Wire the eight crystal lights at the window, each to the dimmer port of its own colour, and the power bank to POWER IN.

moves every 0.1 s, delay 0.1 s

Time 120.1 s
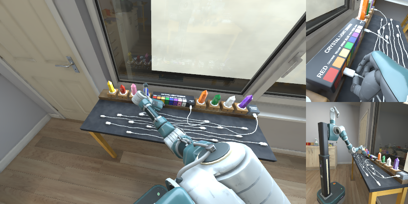C549 R511660382507590543598501481002t518535606i518560608m507543573r490541566l478540558e529628299 E465548

R499485494
R499490495i500499500
Rl501499501
hold
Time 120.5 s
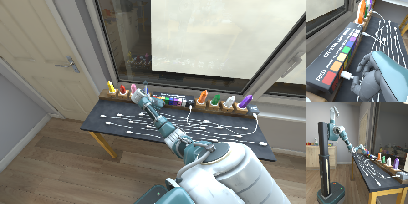C549 R511657381507590543598501481001t518535606i518560608m507543574r490540566l479540559e530628299 E465548

hold
R500490495500499500500t499495500i499504499
R502482490499497499500e494505492
R513481487495493496500t500496500e498508486
R524488486491489493500e507509484
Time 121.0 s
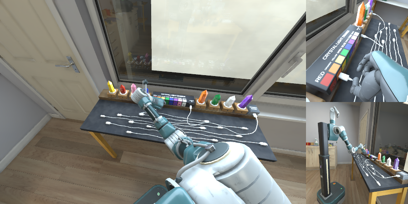C549 R512652378506591540599499486008t517531606i518563607m507543574r490540566l479540559e529630296 E465548

R535493488490486492500e518509484
R539496488490485492500e520510481
R540498488490485492500e519509480
R540498488490485492500e517508480
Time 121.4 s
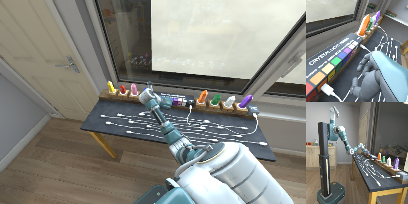C549 R527650374509595529599489507008t518530606i518564607m507543574r490540566l479540559e537633288 E465548

R540499489489485492500e515507480
R540499489489485492500e513507480
R540499489490485492500e517505481
R539499489490485492500e527502483
